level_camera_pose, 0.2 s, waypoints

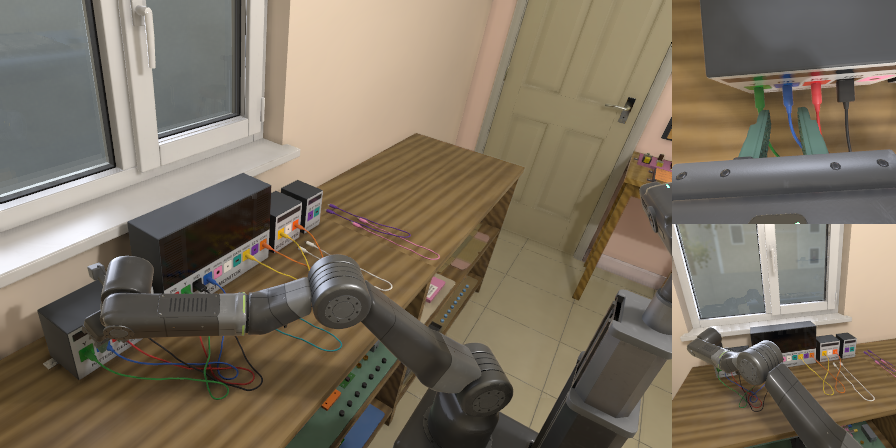R -381 750 694, -35 91 23, 55 0 83, 28. Base. Camera 851, 6 52 85, 99 -11 0
R405688424465591523555500583028 B500500500

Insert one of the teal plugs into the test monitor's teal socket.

R413687433464591523554500584028
